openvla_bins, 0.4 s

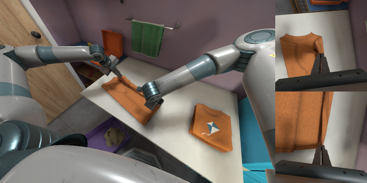R 138 78 618, 31 30 90, 59 -80 6, 4. L -140 -127 726, 31 30 90, 60 -80 7, 4. Base. Head 18 50. Camera 571, 0 -64 -77

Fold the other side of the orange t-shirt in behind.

124 134 128 139 135 122 7 118 147 134 138 135 122 7 128 128 128 128 128
